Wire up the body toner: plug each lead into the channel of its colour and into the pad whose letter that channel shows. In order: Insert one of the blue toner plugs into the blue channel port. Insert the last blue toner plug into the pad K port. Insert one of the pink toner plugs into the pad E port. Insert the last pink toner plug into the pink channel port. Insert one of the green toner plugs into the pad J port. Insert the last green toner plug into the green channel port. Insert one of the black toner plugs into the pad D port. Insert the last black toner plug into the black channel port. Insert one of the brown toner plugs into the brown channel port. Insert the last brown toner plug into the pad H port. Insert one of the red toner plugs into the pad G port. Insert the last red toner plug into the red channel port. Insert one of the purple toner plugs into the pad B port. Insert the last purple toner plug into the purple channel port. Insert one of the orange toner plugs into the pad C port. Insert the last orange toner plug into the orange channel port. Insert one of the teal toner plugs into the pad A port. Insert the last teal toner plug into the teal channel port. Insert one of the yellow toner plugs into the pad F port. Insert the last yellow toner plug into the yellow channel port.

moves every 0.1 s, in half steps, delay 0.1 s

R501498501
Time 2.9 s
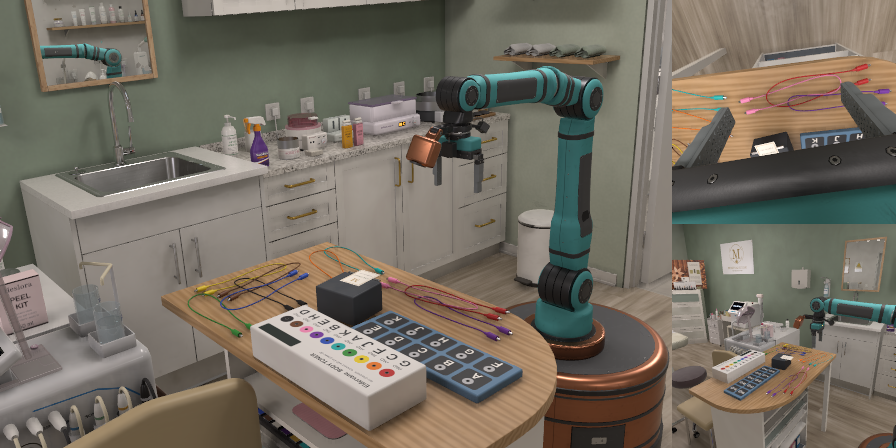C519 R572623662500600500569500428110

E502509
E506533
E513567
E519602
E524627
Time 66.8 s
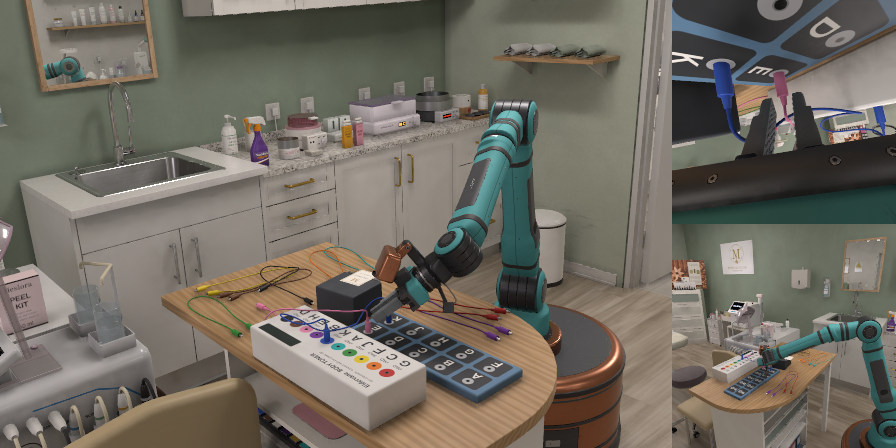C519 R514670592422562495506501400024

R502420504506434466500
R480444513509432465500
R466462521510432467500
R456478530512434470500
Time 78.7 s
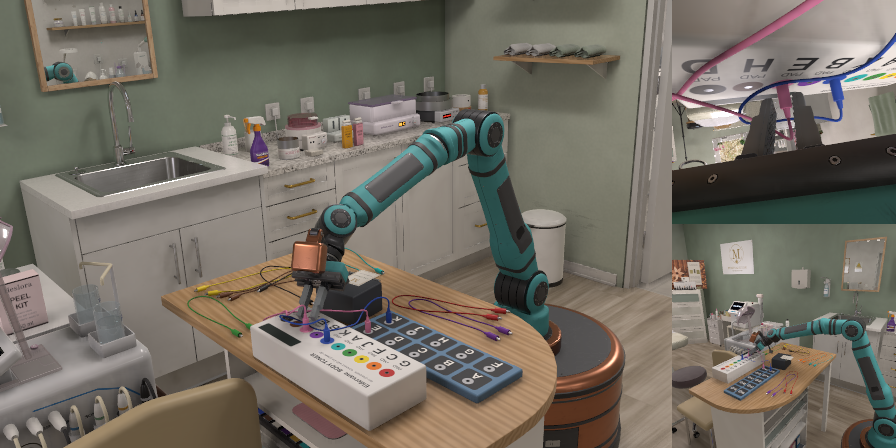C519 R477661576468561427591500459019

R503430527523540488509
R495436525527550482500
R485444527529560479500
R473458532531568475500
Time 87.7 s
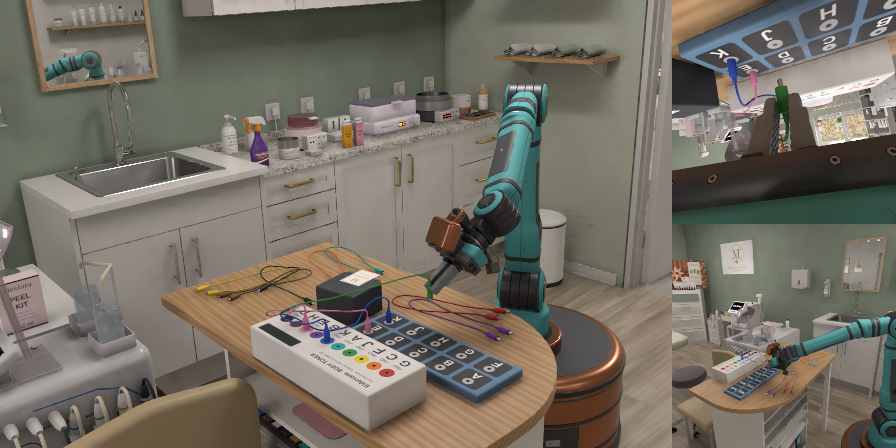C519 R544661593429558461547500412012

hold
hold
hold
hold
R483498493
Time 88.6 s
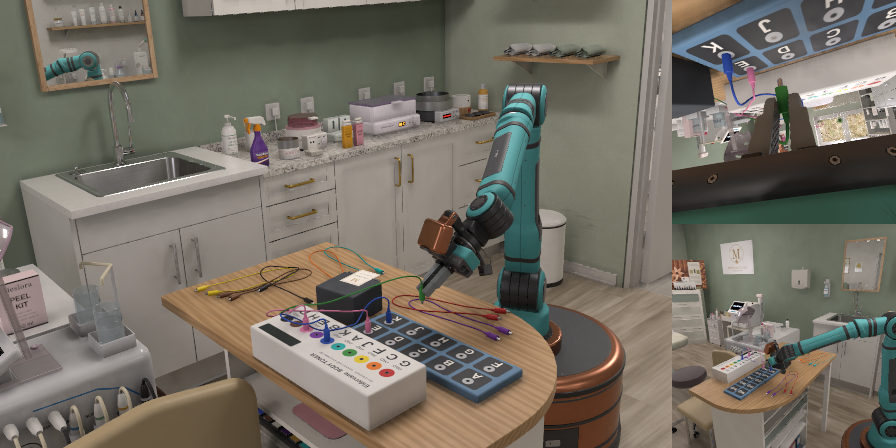C519 R538662591429559462547500412012

R466564484
R483566493
R494558499
R499544502
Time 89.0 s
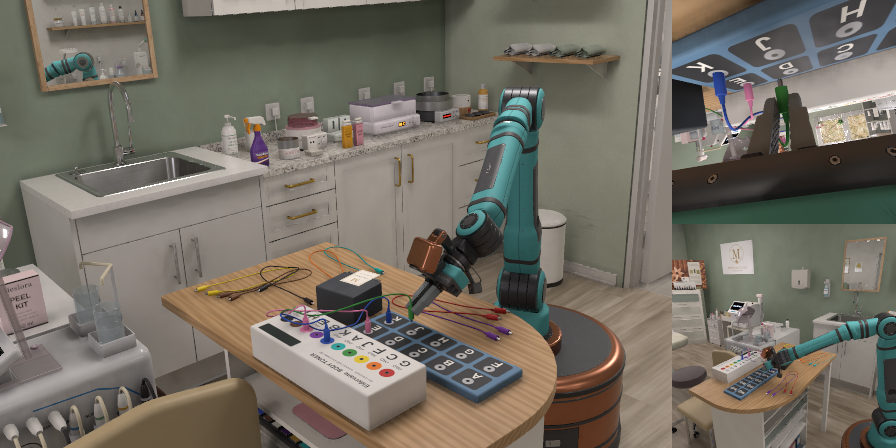C519 R532671588429558461547500412012

R501534503
R501526503
R499522502
R499522502
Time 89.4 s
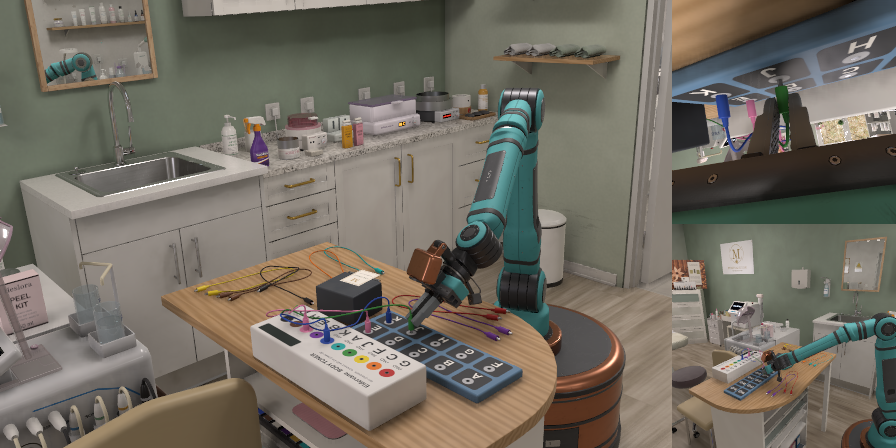C519 R532677588428558461547500412012

R499524502
hold
hold
hold
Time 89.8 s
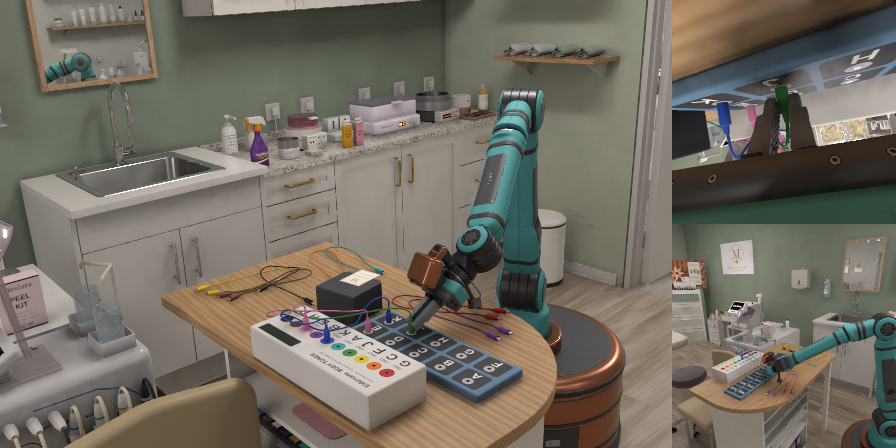C519 R532679588428557461547500412012

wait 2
R499504502
R499500502502500496510
R499498502502500496507
hold
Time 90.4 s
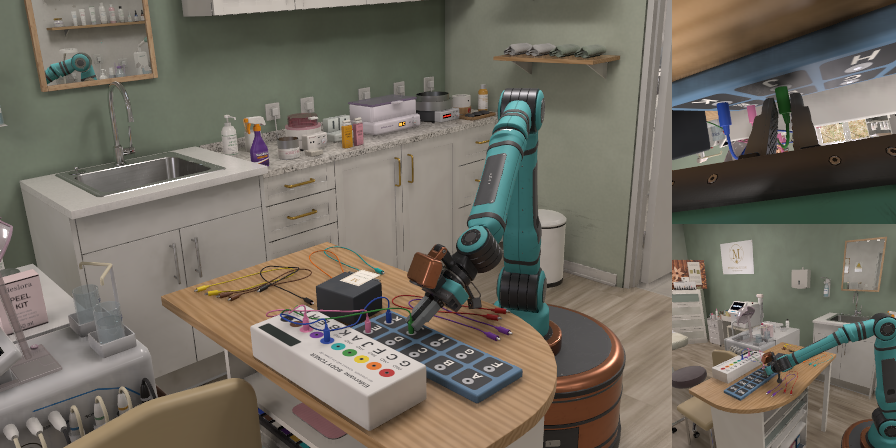C519 R532679588428558461547500412022

hold
R504490505
R520474513500498500500
R534452521501494498500
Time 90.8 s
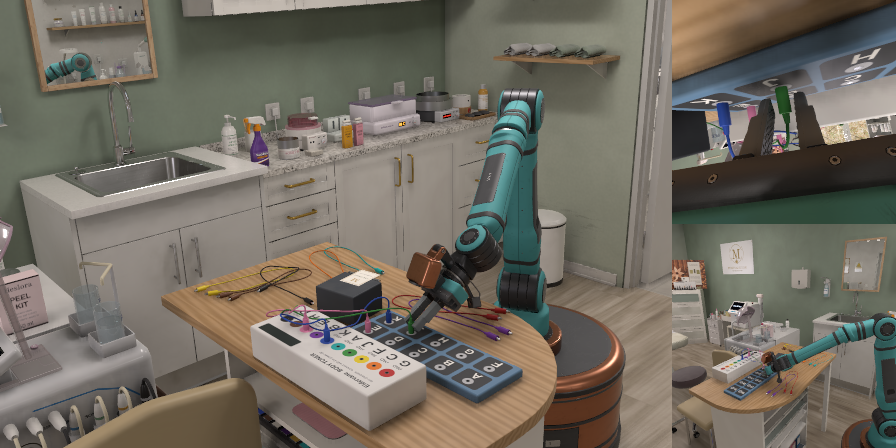C519 R532679588429559462547500412020

R532438522504484493500
R515436518507474488500
R499440511509464484500
R485446509511460486509
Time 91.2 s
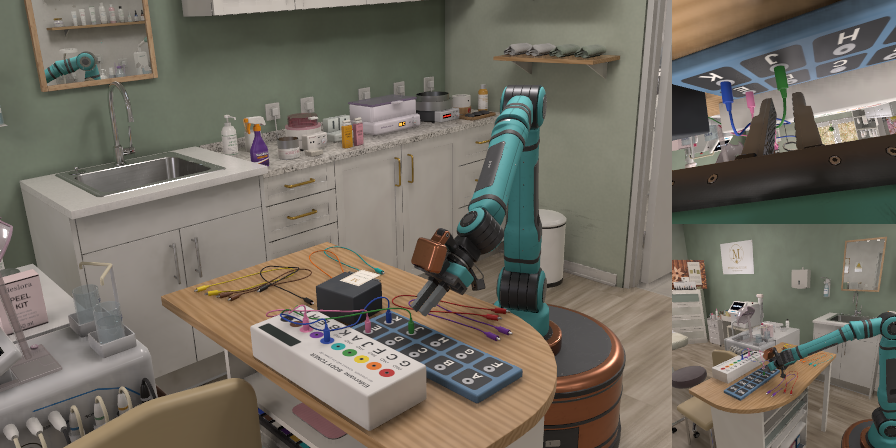C519 R536671591434562457555500416019

R472452510512460486500
R460464509513460487500
R450472509512460486500
R446478510512458487500
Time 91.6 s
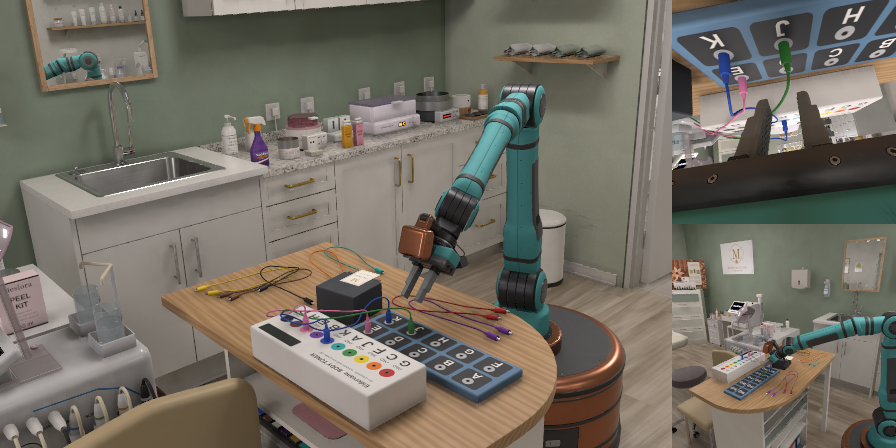C519 R531664592451571449573500431028

R436476514517454486500
R426474515520448486500
R413474518525440486500
R398472523527430487500
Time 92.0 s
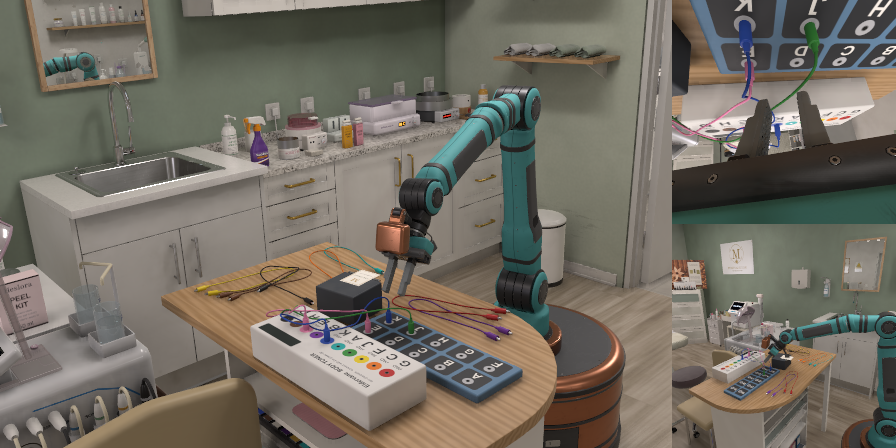C519 R520661594471580447588500452028

R384470529532422487500
R376468531535420491500
R378470533536422493500
R396474530530434498500
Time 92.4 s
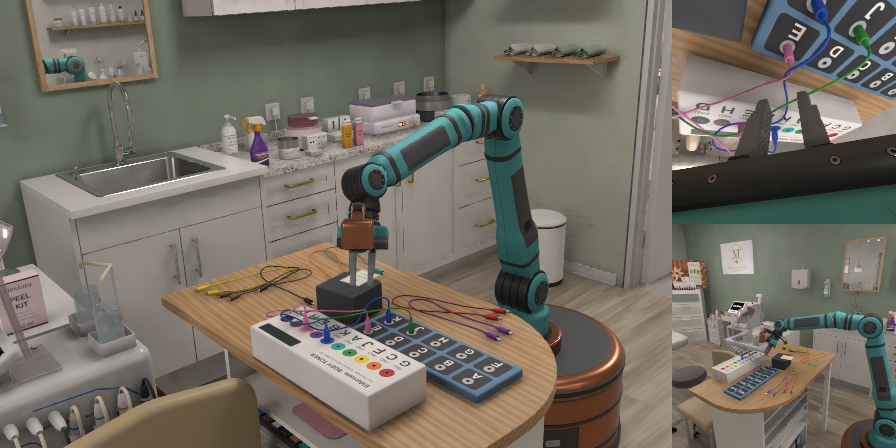C519 R504657598493588454599500487028

R418480527524448500500
R450486517516468500500
hold
R492494503504494501500
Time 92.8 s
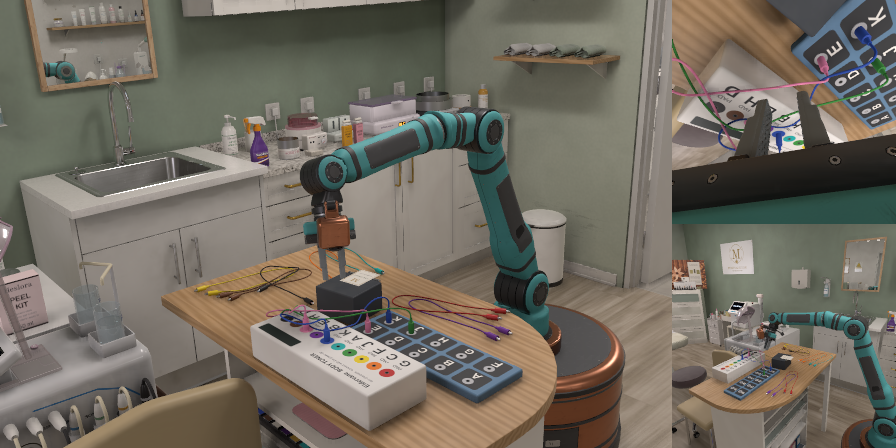C519 R491654601505594465599499514028

R500496500
hold
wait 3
R504500499
hold
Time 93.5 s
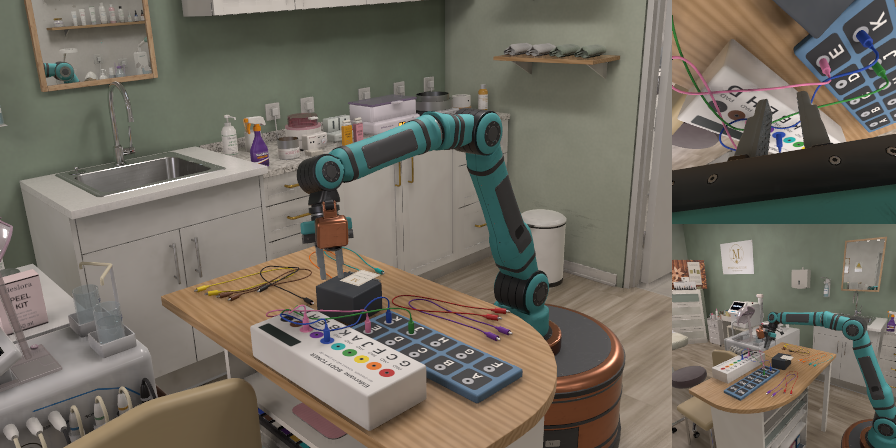C519 R490654602506594466599499515028

hold
hold
hold
R485508520510510502500
R463520541522522503500
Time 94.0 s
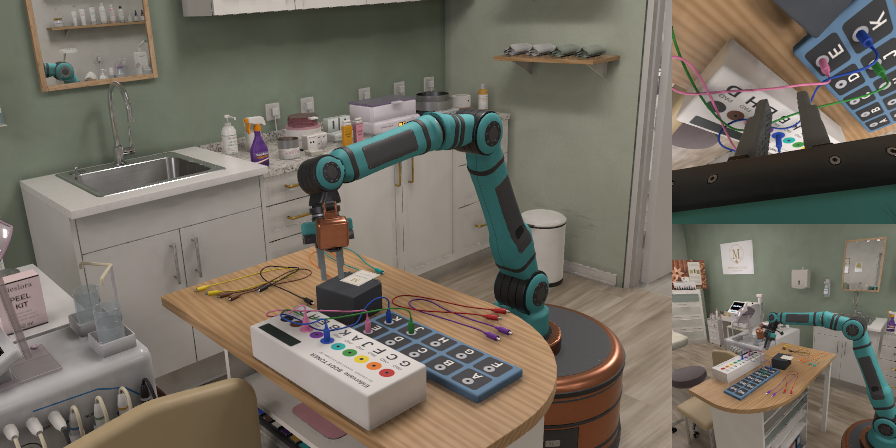C519 R491654601506594466599499515028

R439536568538538504500
R422546586548550502500
R413550596554556498500
R410552602556560494500
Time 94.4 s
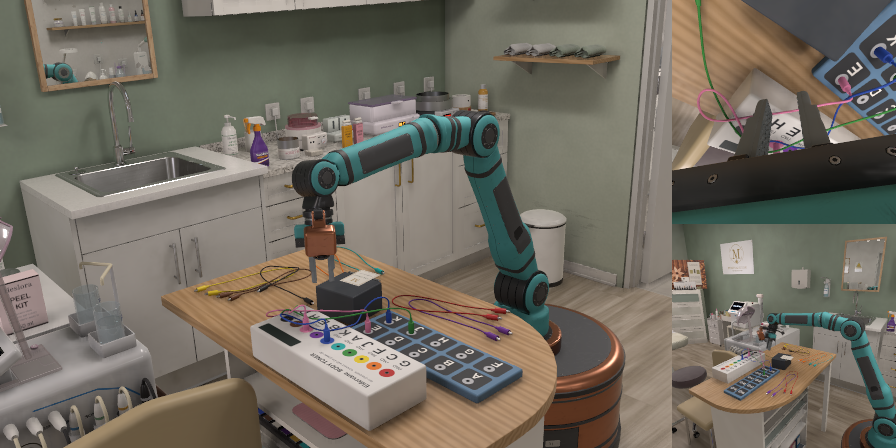C519 R483659609501598480600499500028

R416548599555556490500
R426544591551552488500
R440534574542542488500
R454526559532534490500
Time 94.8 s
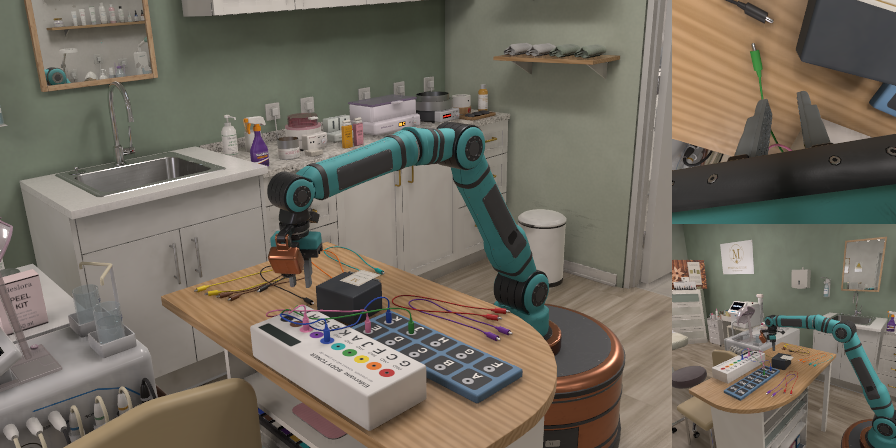C519 R470667624504600508595499470028

R473514536
R487506519512512497500
hold
hold
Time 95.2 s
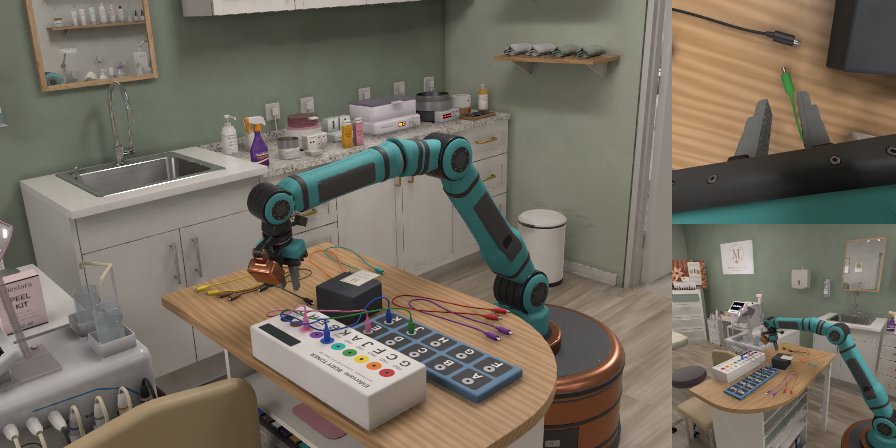C519 R464671631511597521590500455028

hold
hold
R508512503513500494500
R513530503527502487500
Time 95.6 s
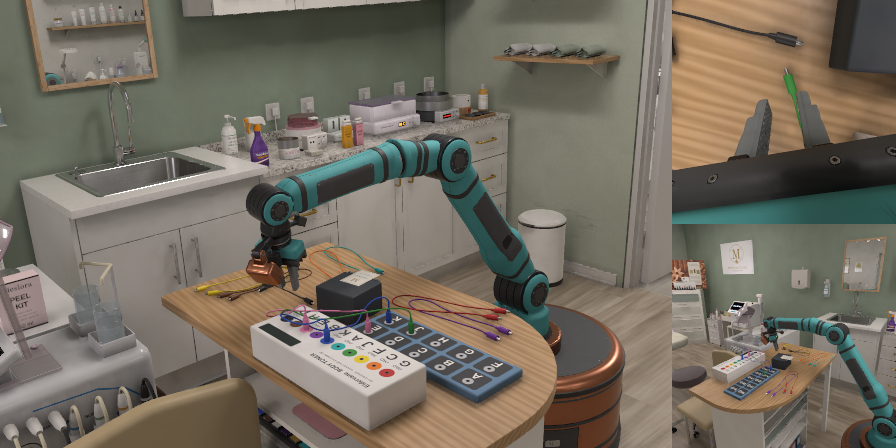C519 R464671632511597523589500455028

R515556504538502478500
R516572501542504477500
R513572503534502483500
R510562502523502488500
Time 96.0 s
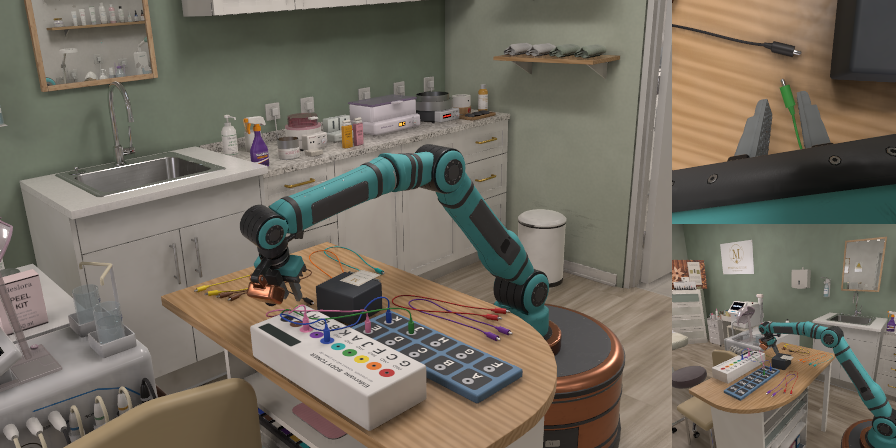C519 R465679632521590539589500454028

R506542503
R504526503
hold
hold
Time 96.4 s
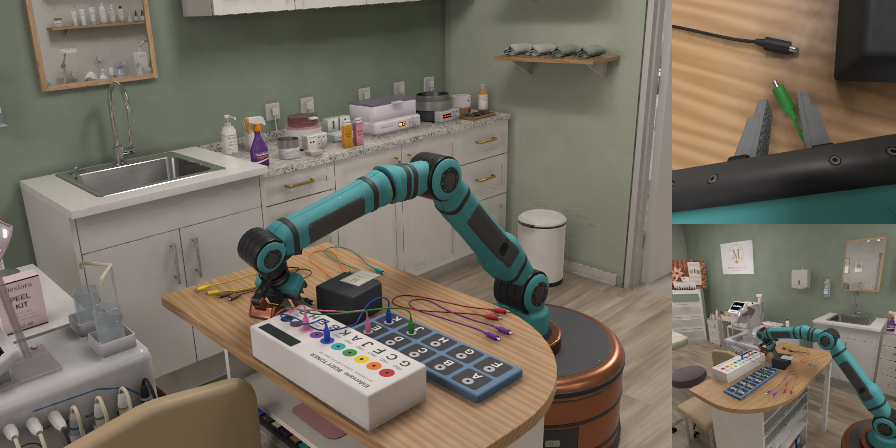C519 R466687632524586545588500453028

hold
R502498499500500500472
hold
hold
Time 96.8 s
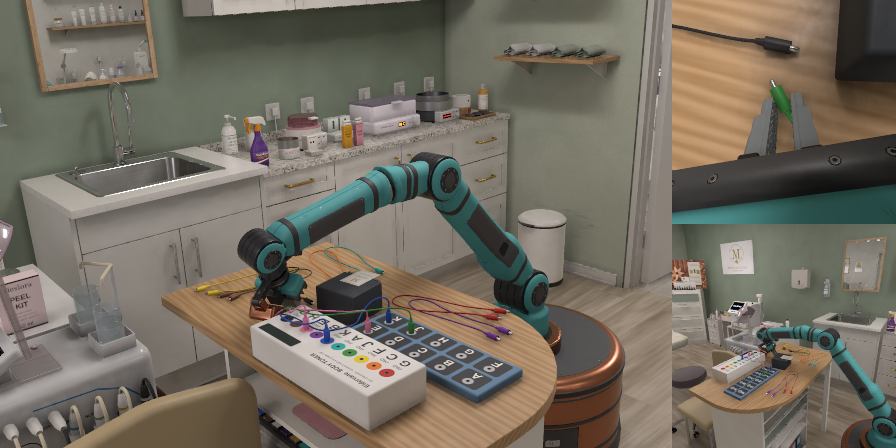C519 R466687632524586545588500453012

hold
R503496501
R503484501
R503466501
R503438501
R503420501
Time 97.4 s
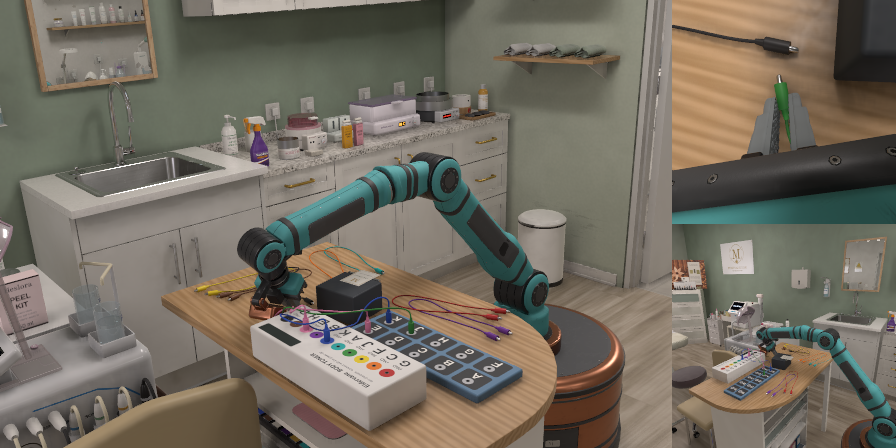C519 R466686632524586545588500453011

R503432501
hold
hold
hold
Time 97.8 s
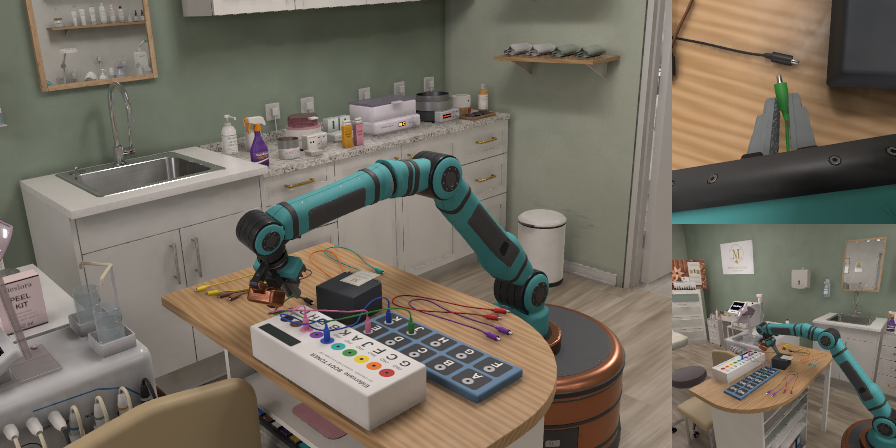C519 R466676632524586545588500453012

hold
hold
R505470493493502504500
R512446480483506511500
R530428446467510520500
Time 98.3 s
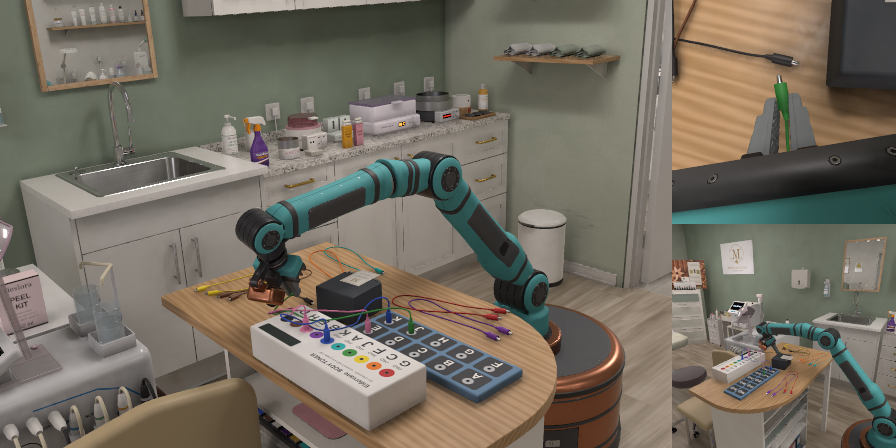C519 R466675632524586545588500453012

R550430412452514528500
R565442382442518535500
R573450367437520539500
R574454361435520544500
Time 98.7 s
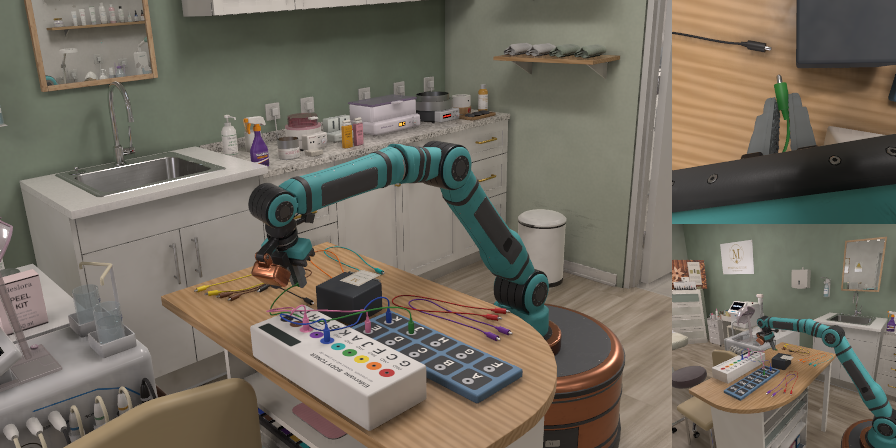C519 R473664619513597521585500447012

R576456360436520544500
R576454360437520546500
R575454361438520548500
R573452362440520549500
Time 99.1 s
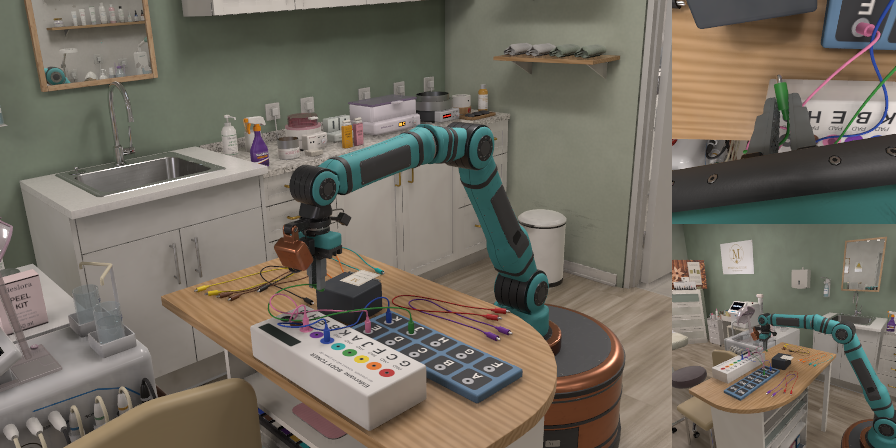C519 R483658600493600493579501439012

R572450364441520551500
R573450365442520553500
R572452368444520554500
R568464380449518553500
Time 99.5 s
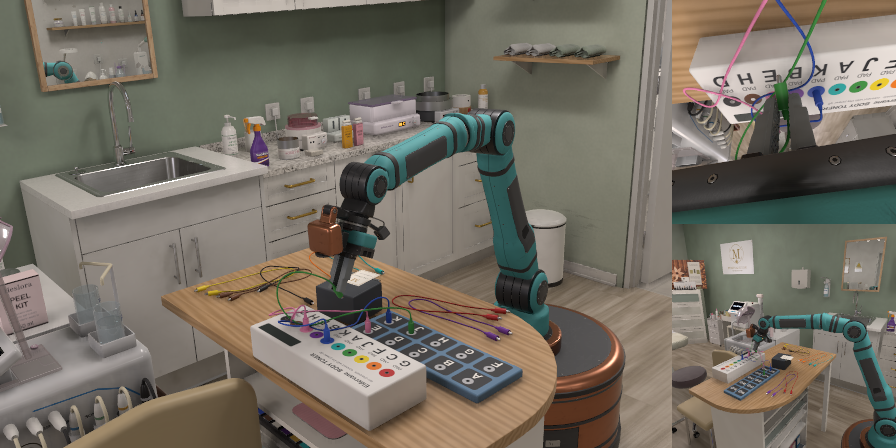C519 R495650576462585463570501429012

R561476393454516550500
R551496414461512543500
R537518439470510532500
R522528464479506522500
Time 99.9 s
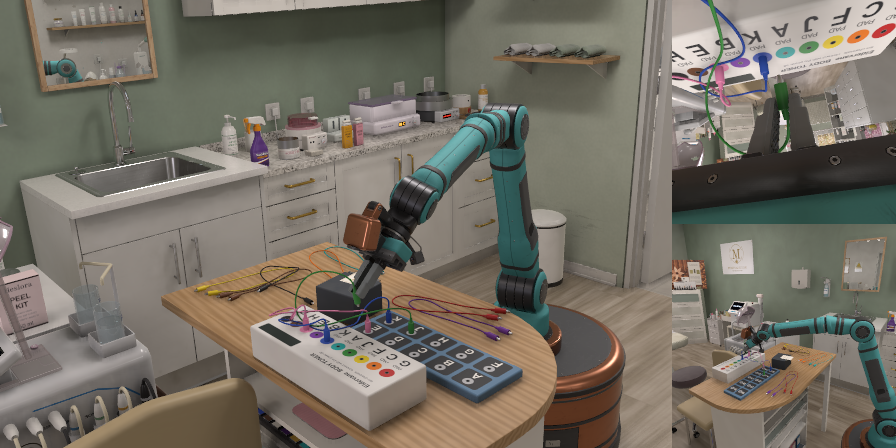C519 R503647561440564451564501423012

hold
hold
hold
hold
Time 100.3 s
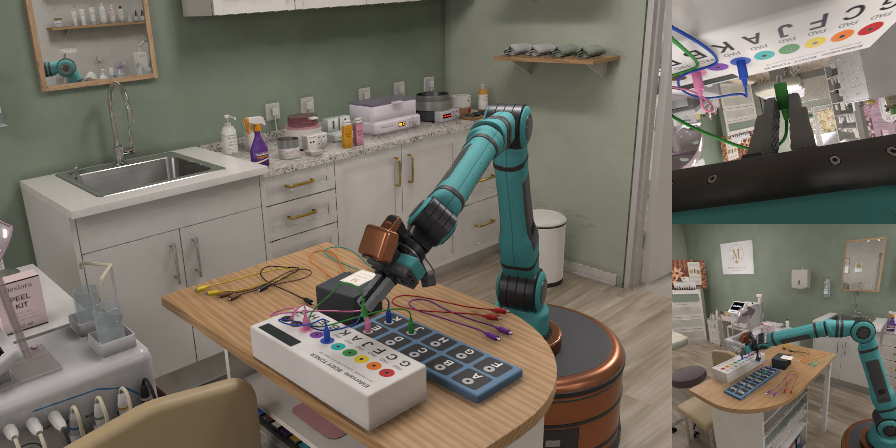C519 R506651556434554448562500421012

hold
R500498503
hold
R499498504
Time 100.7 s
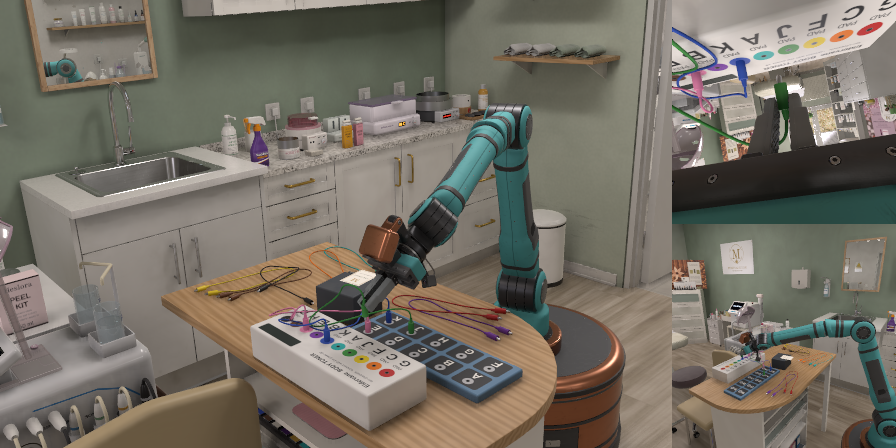C519 R506651556434554448562500421012

R498498506
hold
R499496504
hold
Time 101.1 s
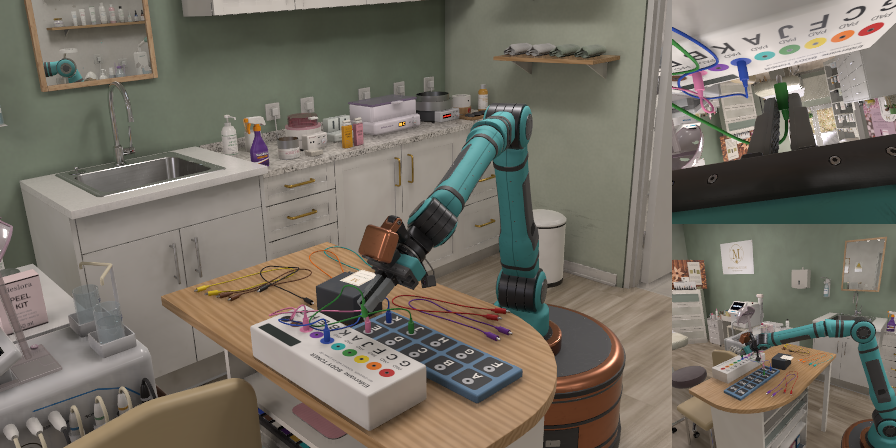C519 R505651557434554448562500421012

hold
R485496480
R469500458
R454516439
R451532433
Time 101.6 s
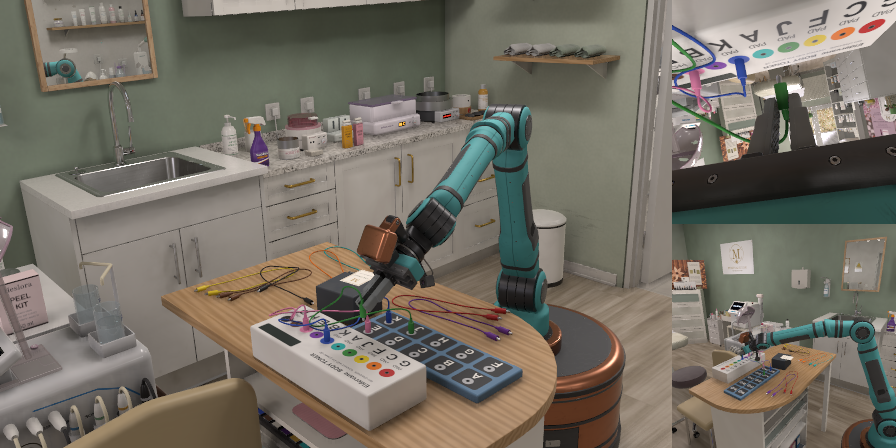C519 R504651555434554448562500421012

R463546450
R477552472
R490546490
R497538500
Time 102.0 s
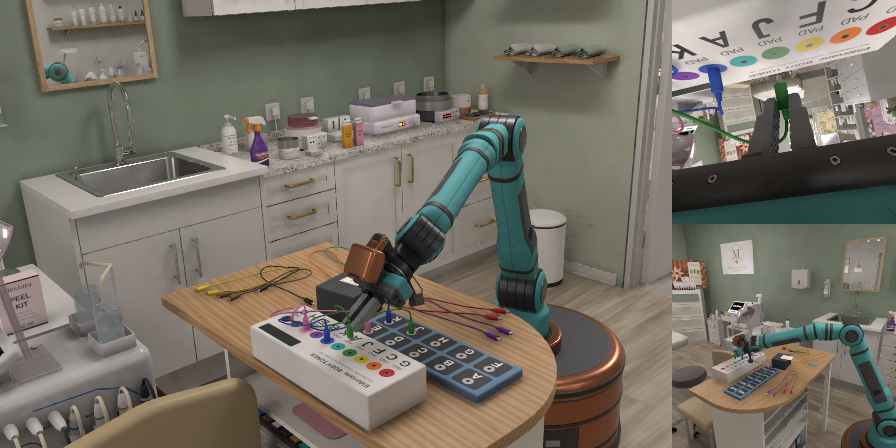C519 R497658545434554448562500421012

R499528502
R500524503
R499520502
R499522502
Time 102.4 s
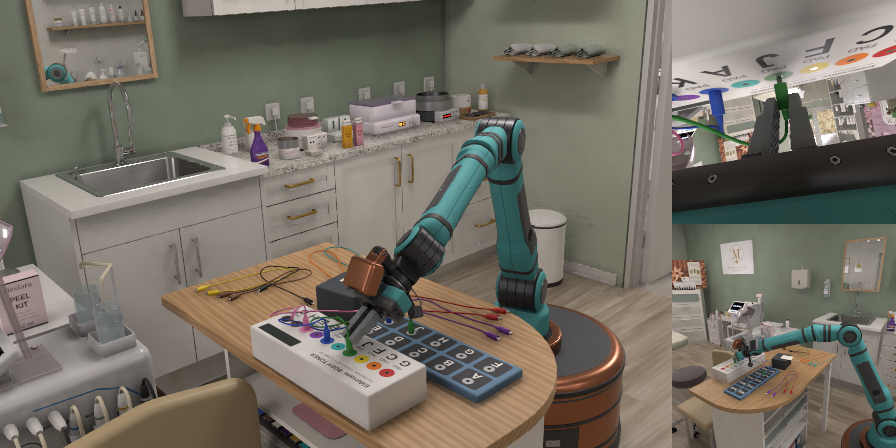C519 R497663545433553448562500421012

R499522502
hold
hold
hold
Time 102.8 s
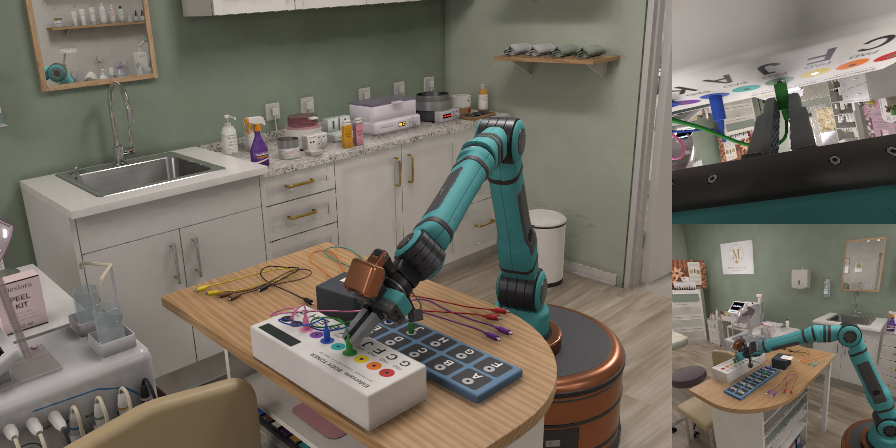C519 R497664545433552447562500421012

hold
R499506502
R499500502502500497510
R499498502502500497507
hold
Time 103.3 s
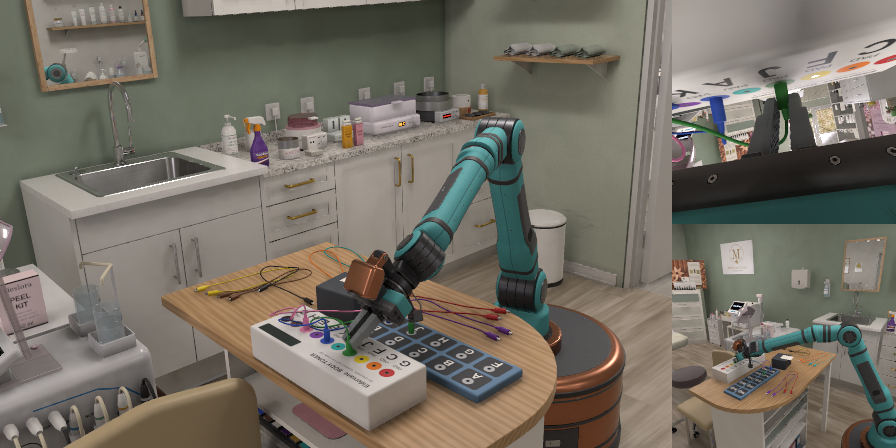C519 R497665545433553447562500421019

R502490504500500500500
R505490507
R518476516500502500500
R528458529501506498500
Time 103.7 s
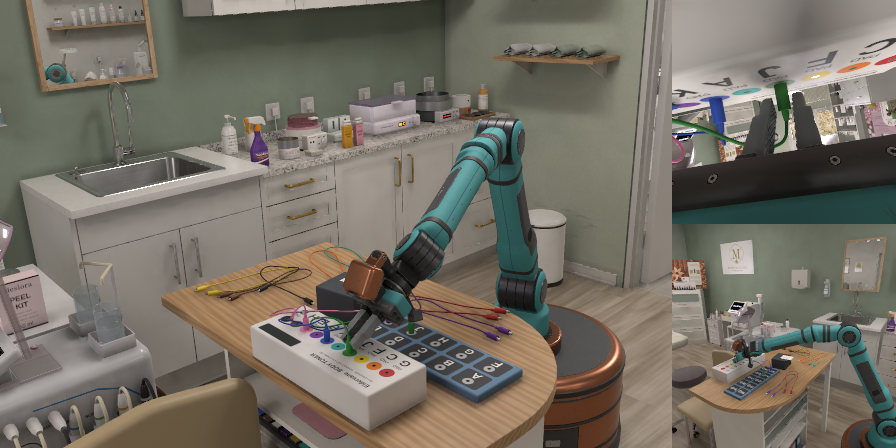C519 R497664545434554448562500421019

R528432545505524491500
R516422561511544483510
R492440581515562473500
R470464605514574466500
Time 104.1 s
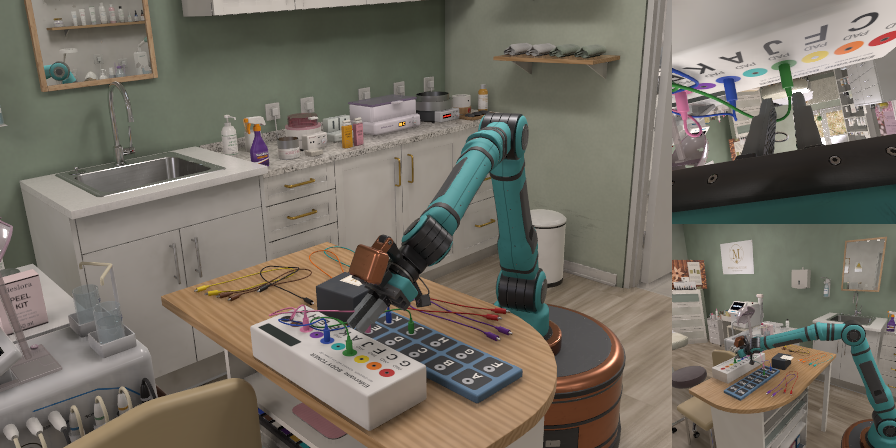C519 R500657550431557455554500416020

R456490626513580464500
R448506636509584463500
R446514643505584462500
R447518643501584462500
